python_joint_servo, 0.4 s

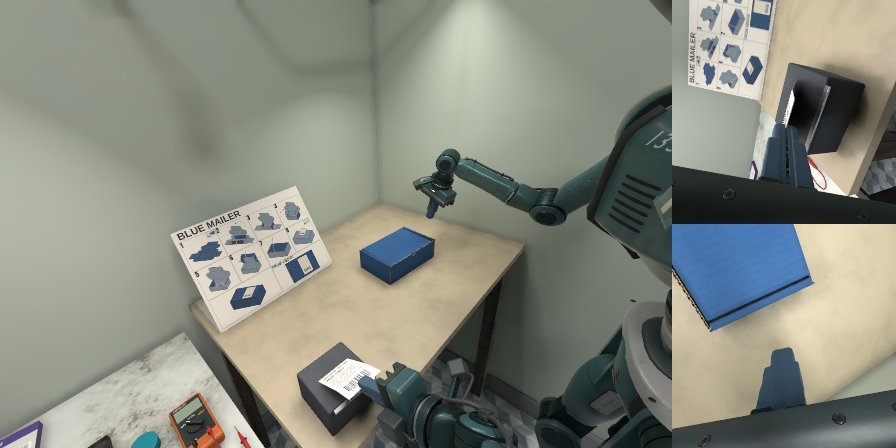R joints 30 25 -6 87 21 -101 -60, 541 -361 128, 25 -9 -96, 86 -44 26, 0. L joints 66 85 -120 125 -50 -37 33, 408 310 136, 88 -24 -42, -41 10 -91, 0. Torso joints 496. Base. Camera 227 579 615, 55 -70 -46, -81 -57 -10
right.servo_j([0.531, 0.439, -0.113, 1.520, 0.374, -1.758, -1.050])
right.gripper.move(0.000)
left.servo_j([1.160, 1.480, -2.096, 2.188, -0.880, -0.649, 0.583])
left.gripper.move(0.000)
torso.move(0.496)
base.move(0.000, 0.000, 0.000)

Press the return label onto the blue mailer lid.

right.servo_j([0.532, 0.439, -0.114, 1.518, 0.373, -1.757, -1.051])
left.servo_j([1.212, 1.442, -2.005, 2.374, -0.521, -0.748, 0.256])
